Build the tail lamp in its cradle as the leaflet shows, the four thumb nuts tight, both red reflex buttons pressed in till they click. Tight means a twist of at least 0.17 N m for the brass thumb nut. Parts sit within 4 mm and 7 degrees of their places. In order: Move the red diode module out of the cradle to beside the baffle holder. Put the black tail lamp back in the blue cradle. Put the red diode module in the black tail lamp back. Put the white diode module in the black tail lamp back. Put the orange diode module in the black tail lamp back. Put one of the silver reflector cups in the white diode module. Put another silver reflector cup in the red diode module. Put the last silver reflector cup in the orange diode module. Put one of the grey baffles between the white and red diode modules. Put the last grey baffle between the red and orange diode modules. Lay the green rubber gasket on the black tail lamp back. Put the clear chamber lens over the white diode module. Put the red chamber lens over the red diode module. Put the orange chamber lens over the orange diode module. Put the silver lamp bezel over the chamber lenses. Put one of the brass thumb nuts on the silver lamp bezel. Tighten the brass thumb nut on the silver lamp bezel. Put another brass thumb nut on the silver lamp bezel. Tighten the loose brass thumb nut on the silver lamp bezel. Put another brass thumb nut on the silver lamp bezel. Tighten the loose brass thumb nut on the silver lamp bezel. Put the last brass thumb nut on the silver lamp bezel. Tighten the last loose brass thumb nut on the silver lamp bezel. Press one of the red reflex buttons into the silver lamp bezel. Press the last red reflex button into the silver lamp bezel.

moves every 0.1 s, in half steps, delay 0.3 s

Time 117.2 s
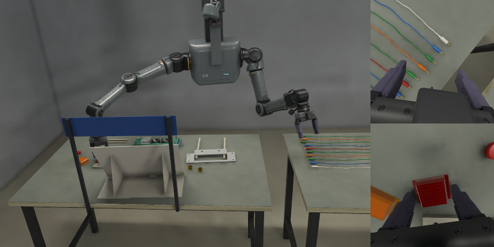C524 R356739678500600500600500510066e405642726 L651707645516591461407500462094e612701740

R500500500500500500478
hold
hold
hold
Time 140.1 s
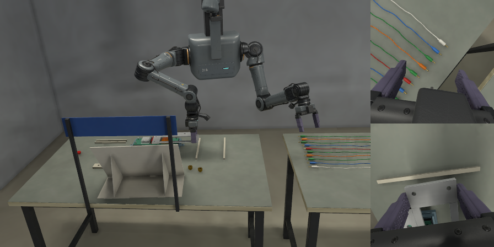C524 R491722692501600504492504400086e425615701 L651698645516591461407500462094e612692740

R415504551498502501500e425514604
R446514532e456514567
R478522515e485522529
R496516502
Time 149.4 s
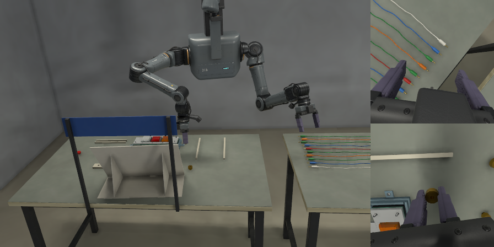C524 R481720681500600500505500400024e418619707 L651698645516591461407500462094e612692740

R458504604502492499500
R465510587500494500500
R480520551501496502500
R493526519
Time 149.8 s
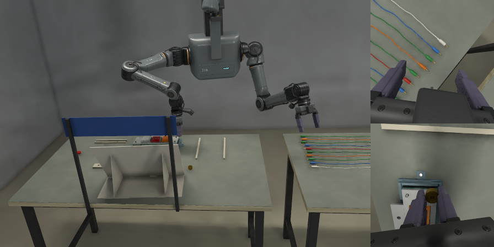C524 R471720707501600500512500401024e405620723 L651698645516591461407500462094e612692740

R498518501
hold
hold
hold
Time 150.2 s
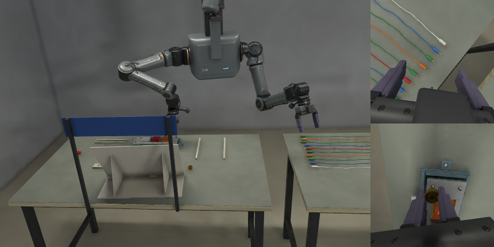C524 R467724716500600501515501401024e402623728 L651698645516591461407500462094e612692740

R502500499
R502504499
R501506502
R501508502
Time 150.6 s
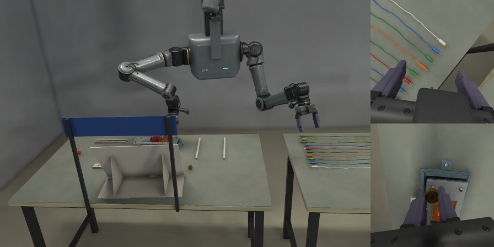C524 R467724716500600500515500401024e402623728 L651698645516591461407500462094e612692740

R500510500
R500510500
R500510500
R500508500
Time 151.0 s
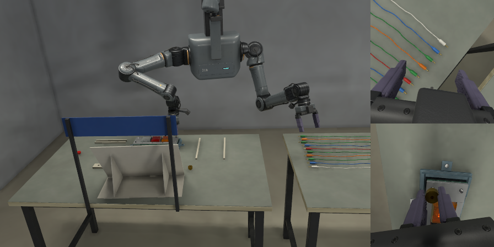C524 R468726716500600501515501401024e403623727 L651698645516591461407500462094e612692740

R500506500
R500504500
hold
R500500500
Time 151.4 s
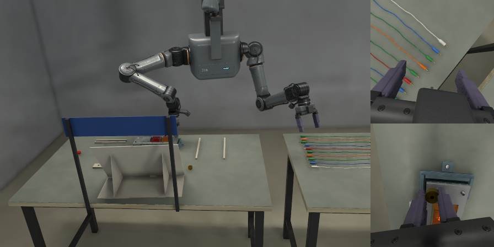C524 R468728716500600500515500401024e403624727 L651698645516591461407500462094e612692740

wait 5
R500500500500524500500
R500500500500552500500
R500500500500576500500
R500500500500594500500
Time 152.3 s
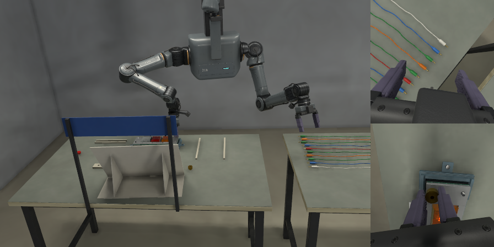C524 R468728716500600500507500400024e403625727 L651698645516591461407500462094e612692740

R500500500500600500500
R500500500500600500500e501502502
R500500500500602500500
R500500500500602500500
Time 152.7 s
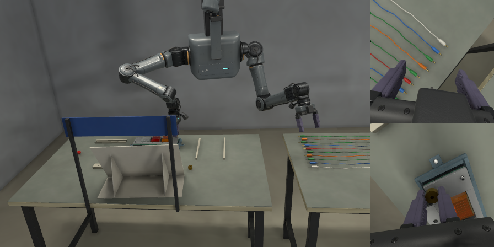C524 R468728717500600500444500417024e402626728 L651698645516591461407500462094e612692740

R500500500500602500500e501502502
R500500500500600500500
R500500500500602500500
R500500500500602500500e502500499
